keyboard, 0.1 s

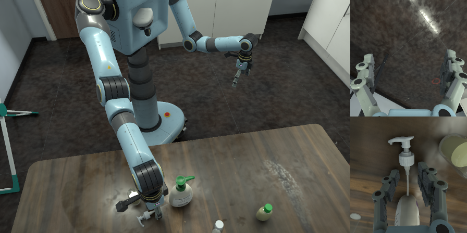R -81 808 302, 0 100 0, -47 0 88, 34. L 328 861 1010, 0 100 0, 59 0 81, 104. Camera 1571, -1 75 66, 100 2 0

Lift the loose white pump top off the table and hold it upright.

R> x33
